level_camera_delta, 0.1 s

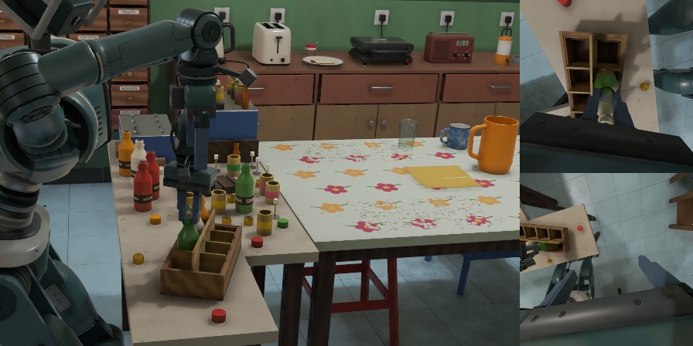R -88 410 1193, 0 100 0, 20 0 -98, 110. L -128 688 1536, -1 100 0, -95 -1 30, 23. Base. Camera 838, 2 35 94, 100 -5 0

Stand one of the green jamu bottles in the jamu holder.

R500500500 L500501500500500500512 B500500500
